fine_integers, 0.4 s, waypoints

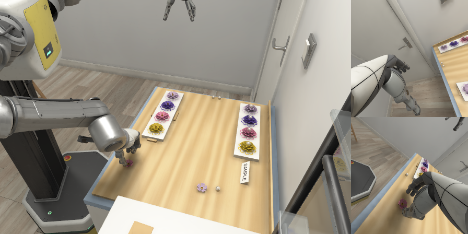R 416 -371 56, 0 0 -100, 33 94 0, 42, tips 14 21 134, 25 79 135, 7 80 135, -11 43 71. L 643 189 336, 0 0 -100, -100 0 0, 104, tips 9 10 133, 25 -112 135, 6 -113 135, -11 -113 131. Base. Camera 524 -952 702, 8 77 -64, 100 -9 1
41630,-37113,5626,-5250,-30963,1,4201,1376,2136,13418,2534,7939,13538,688,7975,13510,-1079,4348,7071,64251,18862,33607,22218,-22208,-43,10370,877,990,13309,2490,-11247,13484,649,-11255,13532,-1138,-11329,13127,0,0,0

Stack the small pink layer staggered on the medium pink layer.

41496,-37119,3478,-5391,-30935,1,4199,1356,2161,13414,2539,8005,13540,693,7949,13547,-1080,4350,7165,64244,18869,33611,22216,-22206,-34,10370,877,990,13309,2490,-11247,13484,649,-11254,13532,-1138,-11329,13127,3,8,2
